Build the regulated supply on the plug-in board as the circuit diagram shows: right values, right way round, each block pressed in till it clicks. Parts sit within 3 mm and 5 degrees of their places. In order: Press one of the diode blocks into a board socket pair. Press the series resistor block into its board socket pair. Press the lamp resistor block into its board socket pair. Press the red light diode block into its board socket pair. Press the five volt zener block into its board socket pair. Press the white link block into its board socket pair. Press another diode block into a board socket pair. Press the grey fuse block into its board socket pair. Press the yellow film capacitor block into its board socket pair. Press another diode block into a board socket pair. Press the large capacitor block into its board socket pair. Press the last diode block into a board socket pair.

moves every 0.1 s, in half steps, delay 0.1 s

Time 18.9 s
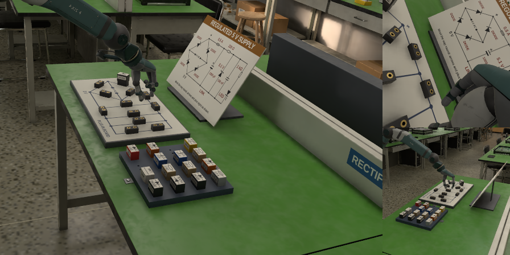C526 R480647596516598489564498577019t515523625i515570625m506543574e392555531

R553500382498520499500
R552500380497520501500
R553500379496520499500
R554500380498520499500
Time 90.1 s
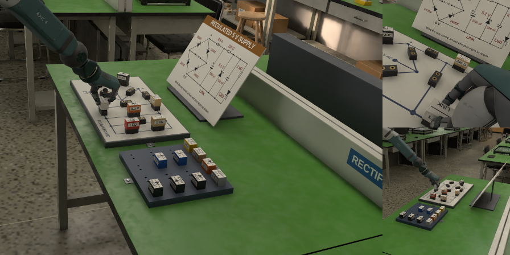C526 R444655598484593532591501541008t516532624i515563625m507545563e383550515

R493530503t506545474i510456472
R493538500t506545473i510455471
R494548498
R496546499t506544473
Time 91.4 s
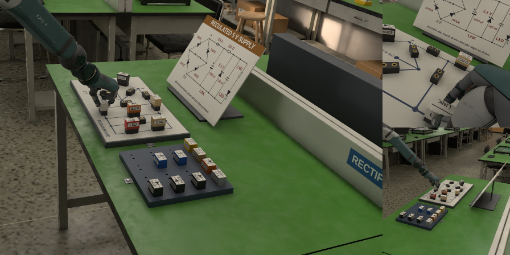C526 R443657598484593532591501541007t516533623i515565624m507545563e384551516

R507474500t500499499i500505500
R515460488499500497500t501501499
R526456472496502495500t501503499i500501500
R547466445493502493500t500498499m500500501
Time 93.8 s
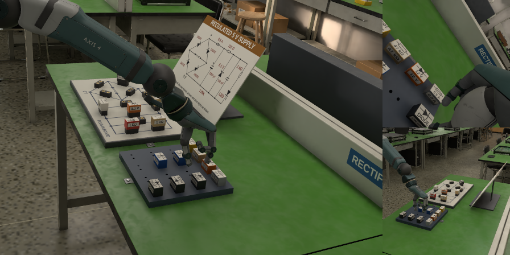C526 R518647506507598481592501540019t515523625i515571625m506543574e409558489

hold
hold
hold
R502510501
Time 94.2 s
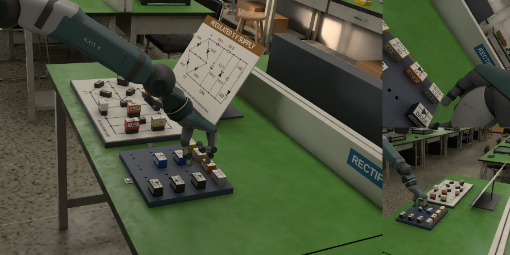C526 R518647505507598481592501540019t515523625i515571625m506543574e409558489

R503522502498498499500
R505534503
R505542503
R503542502
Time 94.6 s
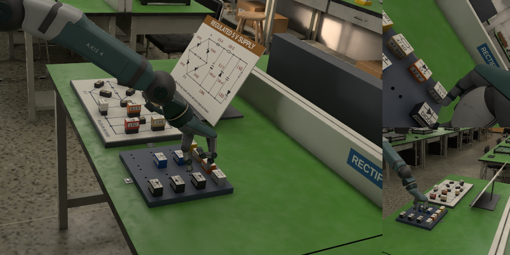C526 R519654506508598480591501541019t515523625i515571625m506543574e412561489

R502538501t500506500i500495500
R500528500
R500520500t500506500i500495500
R500510500t500505500i500495500
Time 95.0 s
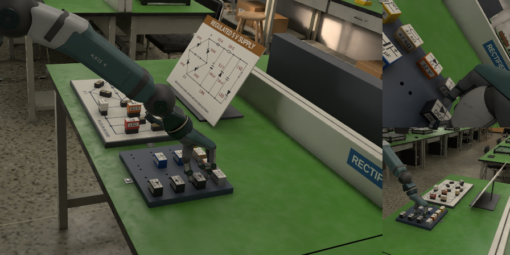C526 R519660506508598480591501541012t515528625i515567625m506543574e414563490

Rt500505500i500495500
Rt500507498i501492498m500501500
Rt502523491i504478491m500500497
Rt504536482i507465482
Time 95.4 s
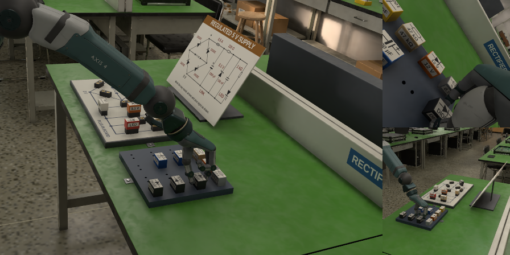C526 R519660506508598480591501541008t515531624i516564625m506543573e415563490

Rt505539480i507463480m500500497
R500498500t505539480i507462480m500500497
R500490500m500500497
R500476500m500500497
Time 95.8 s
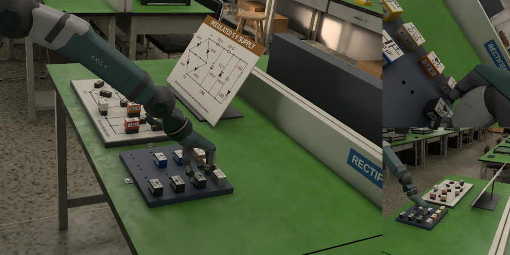C526 R519660506508598480591501541007t515532624i516564625m506543569e414563490

R500454500m500500497
R499438502500500500500
R493440510m500500497
R484450523500496500500
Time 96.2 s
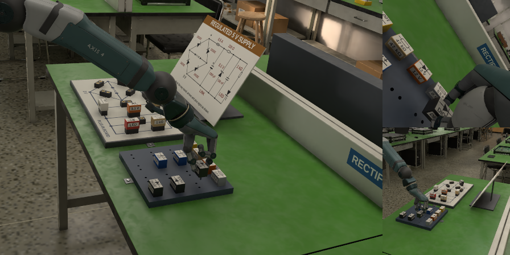C526 R518649507508598481591500541007t515532624i516564625m506543566e410559489

R468460551500492500500
R449468579502486501500m500501498
R437482597502484501500
R435494603502482501500
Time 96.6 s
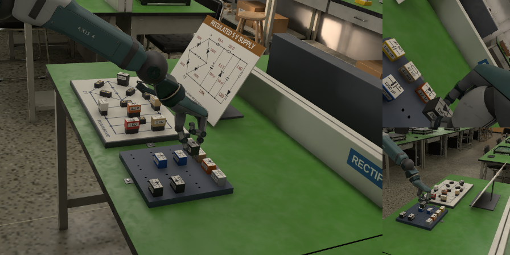C526 R511642519510598482588500548007t515532624i516564625m506544564e405555492

R434500605502482501500
R433500607503482502500
R432500608502480504500
R433500607501480503500
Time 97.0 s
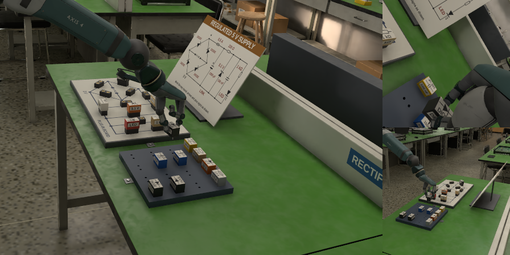C526 R497642541511598485580500559007t515532624i516564625m506544563e398551498

R433500607502480501500
R432500608503480502500
R432500608503480502500
R432500608501480503500
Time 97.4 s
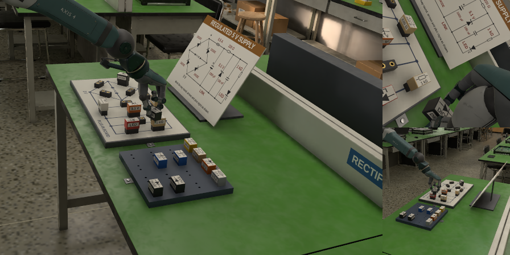C526 R484642563512598487571501571007t515532624i516564625m506544563e393551504

R430498607501480503500
R430500607503480502500
R431500606503482502500
R431500606502482501500
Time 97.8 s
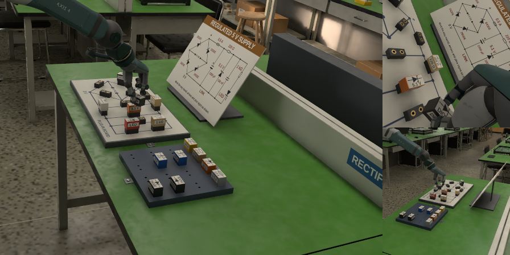C526 R470642586512599490559501580007t515532624i516564625m506544563e390552511

R430500607502482501500
R430498607502482501500
R431500606501482503500
R431500606501484503500
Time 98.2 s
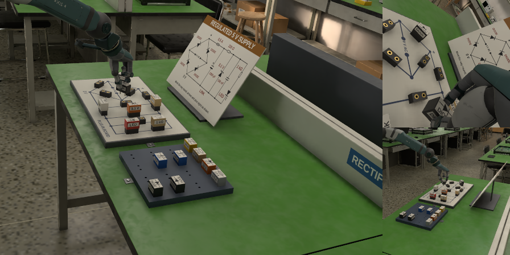C526 R455642611512599492546501589007t515532624i516564625m506544563e387557523

R431500606502484501500
R435500601502484501500
R447500578502488501500
R464500553502494501500
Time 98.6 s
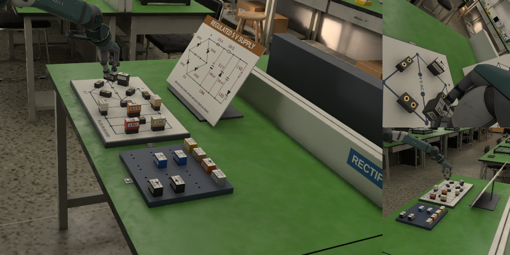C526 R443642629511599494537502593007t515532624i516564625m506544563e386562531

R480498525
R492500509
hold
hold
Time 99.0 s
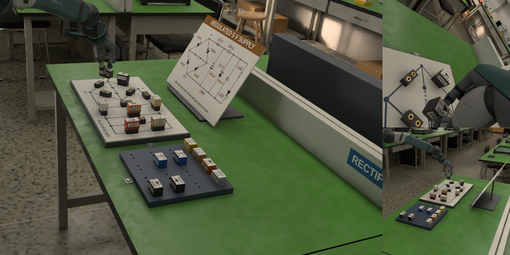C526 R440642634511599495535501594007t515532624i516564625m506545563e385565535

R500510500503500499500
R501524498504500498500
R502534497505500496500
R499538497504500498500
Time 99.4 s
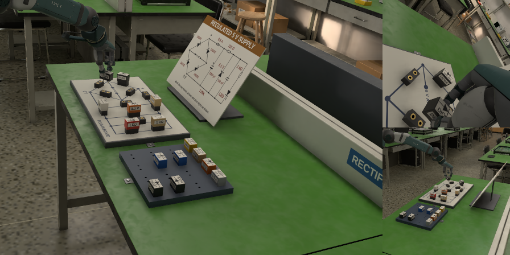C526 R440645634512599497535499594007t515532624i516564625m506544563e385565535

R498534499503502499500
R500526500
R501520498500500500500
R500514500
